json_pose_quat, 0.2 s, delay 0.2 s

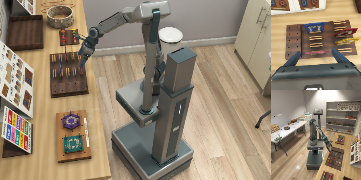R 389 338 127, 19 45 -87, 92 -39 0, 110. Base. Camera -1066 977 1458, 56 -42 -71, -56 -82 4
{"arm": {"position": [0.389, 0.338, 0.127], "rotation": [0.141, -0.807, -0.532, -0.213], "gripper": 0.110}, "base": [0.000, 0.000, 0.000]}

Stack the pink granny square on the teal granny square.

{"arm": {"position": [0.389, 0.337, 0.104], "rotation": [0.144, -0.806, -0.531, -0.218]}}
